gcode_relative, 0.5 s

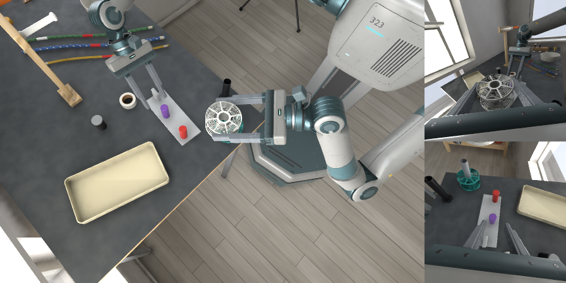R 573 -483 79, 14 54 -83, 97 -26 0, 52. L 559 -253 197, 47 -82 -31, -87 -50 -1, 91. Camera 819 -121 796, -31 -17 -93, -58 81 4

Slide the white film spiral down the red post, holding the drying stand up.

T1 G91 G1 X-26.9 Y-31.0 Z-38.0 A-0.3 B0.1 C0.4 S52.3
T2 G91 G1 X0.0 Y0.0 Z0.0 A0.0 B0.0 C0.0 S81.6
